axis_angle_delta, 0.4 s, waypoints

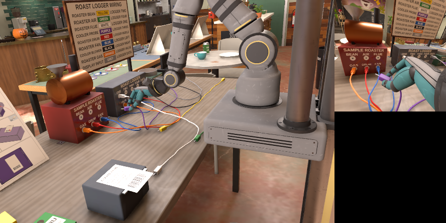R 512 60 101, 48 47 -74, 80 -57 16, 4, tips 13 26 104, 13 48 105, 6 38 53. Base. Camera -60 822 448, 44 -82 -37, -89 -45 -8

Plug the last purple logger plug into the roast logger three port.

position: 1.8 -8.1 1.0; rotation: 0.09 -0.02 -1.00 19.9; gripper: 0.1; thumb: 0.1 0.5 -0.1; index: 0.1 -0.5 -0.1; middle: 0.0 -0.1 0.0
base: 0.0 0.0 0.0
